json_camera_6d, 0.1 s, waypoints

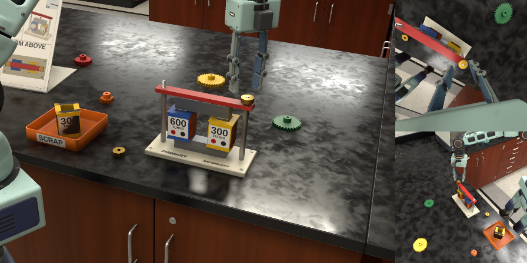R 105 -108 1106, -4 88 48, 89 -19 42, 46. Base. Camera 649, 5 -87 -48
{"arm": {"position": [0.105, -0.108, 1.106], "rotation": [-0.458, -0.439, 0.773, 0.888, -0.189, 0.419], "gripper": 0.046}, "base": [0.000, 0.000, 0.000]}

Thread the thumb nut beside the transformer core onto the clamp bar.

{"arm": {"position": [0.047, -0.124, 1.102], "rotation": [-0.699, -0.365, 0.615, 0.715, -0.314, 0.625], "gripper": 0.046}, "base": [0.000, 0.000, 0.000]}
